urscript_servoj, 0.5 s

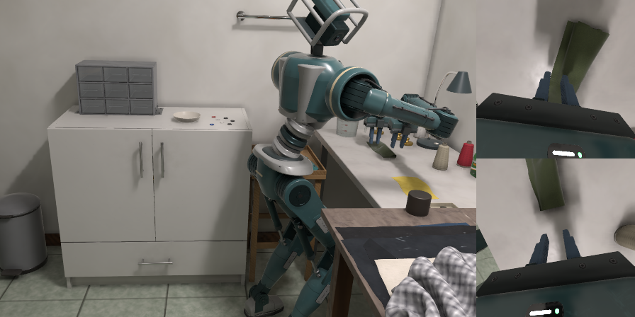R joints 72 24 -82 97 74 -78 -1, 461 -12 844, 8 24 -97, 95 -31 1, 29. L joints 78 37 -94 91 -100 79 -53, 491 170 801, 1 0 -100, 95 -30 1, 21. Torso joints 348. Base. Camera -842 -1400 1416, 36 87 -35, 93 -37 4
servoj([1.2632, 0.4276, -1.4302, 1.6909, 1.2946, -1.3563, -0.0230]) # right
rq_move(188) # right
servoj([1.3628, 0.6462, -1.6359, 1.5805, -1.7444, 1.3765, -0.9241]) # left
rq_move(206) # left
set_torso([0.348])
set_base([0.000, 0.000, 0.0000])

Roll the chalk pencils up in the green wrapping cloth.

rq_move(209) # right
servoj([1.3553, 0.6475, -1.6388, 1.5808, -1.7506, 1.3691, -0.9234]) # left
rq_move(213) # left
